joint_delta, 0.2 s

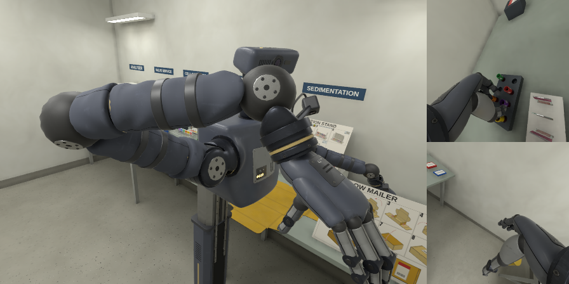R joints 9 120 21 118 109 -69 37, 424 -330 533, 0 0 -100, 100 0 0, 96, tips 15 -12 123, 21 106 124, 4 106 125, -13 107 122, -28 104 102. L joints -16 59 16 74 45 -45 27, 404 696 64, 0 0 -100, -75 -66 0, 14, tips 15 -26 124, 15 -67 126, 6 -44 74, -10 -40 66, -21 -39 60. Torso joints 813. Base. Camera 488 -612 777, -66 66 -36, 71 71 2

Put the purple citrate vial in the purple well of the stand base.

R501499500500500499500500 L516487483482491516495499t500500500i500501500m500500500r500500500l500500500 B500500500
